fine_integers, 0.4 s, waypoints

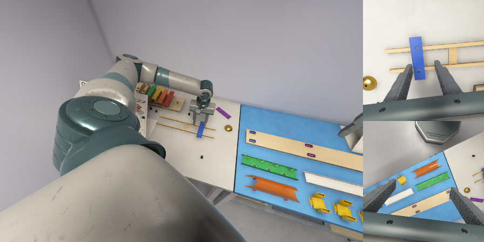R 512 -107 1268, 0 0 -100, 0 100 0, 128. L 514 394 847, 0 0 -100, -60 80 0, 52. Base. Head 51 52. Camera 103 59 1547, 38 47 -79, 78 -63 0
51153,-10734,126767,-10,-31395,7,12800,51381,39363,84658,-9978,29775,15,5223,0,0,0,8889,9158

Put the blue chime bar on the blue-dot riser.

51075,-10635,126803,-3,-31412,-8,12800,51679,37832,83335,-9402,30008,-10,5223,-8,30,-9,8889,9158
